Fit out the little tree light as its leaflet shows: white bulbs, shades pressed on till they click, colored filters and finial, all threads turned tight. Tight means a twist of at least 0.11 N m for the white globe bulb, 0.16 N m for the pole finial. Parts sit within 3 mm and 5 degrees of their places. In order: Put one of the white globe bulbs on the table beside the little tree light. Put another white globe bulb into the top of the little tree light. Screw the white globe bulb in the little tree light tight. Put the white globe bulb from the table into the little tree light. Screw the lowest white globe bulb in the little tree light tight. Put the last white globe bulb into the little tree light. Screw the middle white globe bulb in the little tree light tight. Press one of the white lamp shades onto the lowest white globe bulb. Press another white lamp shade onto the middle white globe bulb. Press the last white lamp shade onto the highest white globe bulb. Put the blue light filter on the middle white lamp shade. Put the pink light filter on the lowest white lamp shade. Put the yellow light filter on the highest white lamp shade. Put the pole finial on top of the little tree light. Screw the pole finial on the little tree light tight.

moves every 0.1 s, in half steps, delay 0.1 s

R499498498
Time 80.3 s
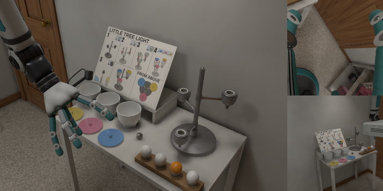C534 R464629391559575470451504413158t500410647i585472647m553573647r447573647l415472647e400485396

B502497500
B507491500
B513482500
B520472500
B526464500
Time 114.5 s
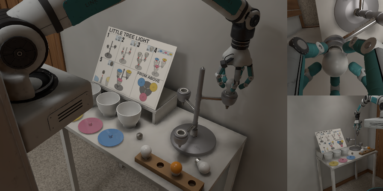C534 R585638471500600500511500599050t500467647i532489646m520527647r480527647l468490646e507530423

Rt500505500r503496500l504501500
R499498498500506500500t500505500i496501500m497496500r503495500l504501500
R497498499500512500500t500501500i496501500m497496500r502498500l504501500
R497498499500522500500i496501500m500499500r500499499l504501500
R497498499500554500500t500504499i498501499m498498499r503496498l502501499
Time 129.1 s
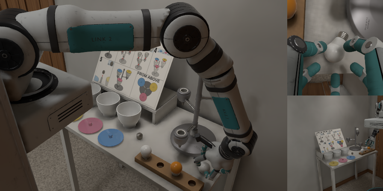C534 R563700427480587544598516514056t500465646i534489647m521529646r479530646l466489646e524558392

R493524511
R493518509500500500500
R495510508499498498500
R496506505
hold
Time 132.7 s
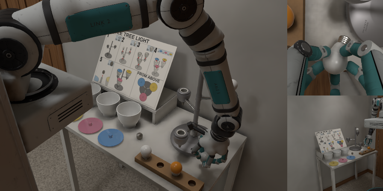C534 R561692431490597524599507512038t500475646i525492645m516522646r483523646l475491646e519542403

R489438513465496484500i492503497
R488442514465496484500
R483446515465496484500
R481448518466496483500
R477448523463494480500
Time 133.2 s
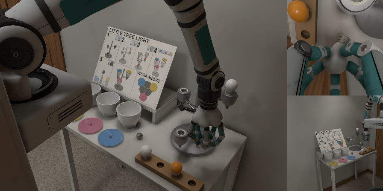C534 R558676434506599490599496514038t500475646i525492645m516522646r483523646l475491646e508525417

R471450529460492480500
R464458533459490478500
R459470536461488477500
R453484542462488476500
R450494544464486475500
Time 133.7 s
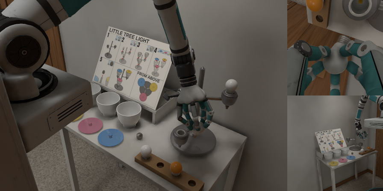C534 R551664440524589460596485525038t500475646i525492645m516522646r483523646l475491646e495521433

R451504543469486479500
R457508537476488484500m491492495r507491495
R469508526486492488500
R482506513491494493500
R493502504
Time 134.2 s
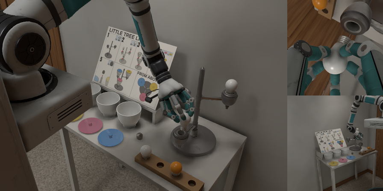C534 R539664452546567442588476542038t500475646i525492645m516522646r483523646l475491646e483532449

hold
R501500497500500500500
hold
R499500498
R499502498503500501500
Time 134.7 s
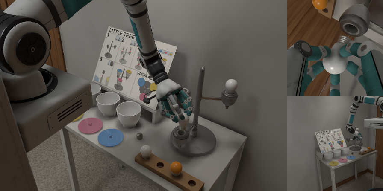C534 R538664453548565441587476544038t500475646i525492645m516522646r483523646l475491646e482533450

R497506499505500501500
R497512499507500500500
R497516499507500500500
R498516497505500501500
R501514497
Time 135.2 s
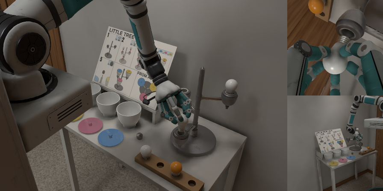C534 R538667454547568444587475543038t500475646i525492645m516522646r483523646l475491646e483533450

R501512497
R501510497
R501510497
R499510498
R499506498
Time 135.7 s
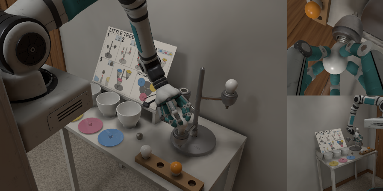C534 R538671454547569445587474542038t500475646i525492645m516522646r483523646l475491646e483536451

R501502497
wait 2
Rt500504498i496502499m494495497r505494497l507503497
Rt500501499i499500499m499499499r501498499l502501499
Rt500499500i501500500m500501500r500501500l499500500
Rm501501500r500501500
Rt500499500i501500500r500501500l499500500
Rt500499500i502500500m501501500r500501500
Rt500496500i504499500m502503500r498503500l497499500
Rt500493500i507498501m504505500r496506500l493498500
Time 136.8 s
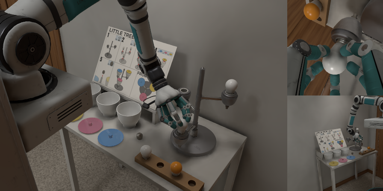C534 R538672454547569445587475542042t500473646i526491645m517524646r482525646l472491646e483537451

Rl492498500
Rt500495501r498503500l496499500
R499498498r501500500
Ri502499500r501499500
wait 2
R501498497501500502500
